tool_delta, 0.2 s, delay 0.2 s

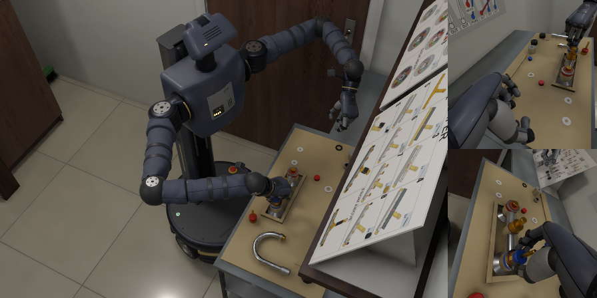R 85 1459 957, 0 100 -1, 80 1 59, 22, tips 15 28 124, 24 64 125, 6 65 125, -10 40 60, -21 40 54. L 317 1415 1245, -48 87 -13, -26 0 96, 25, tips 16 -19 106, 16 -75 108, 6 -43 74, -10 -40 66, -21 -39 59. Base. Camera 1556, -5 77 63, 100 7 0

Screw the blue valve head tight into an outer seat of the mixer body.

R499499500500501573485t502518495i498492498m500490497r500501497l500501498 L500500500500500500501t500500500i500500500m500500499r500500499l500500500 B500500500
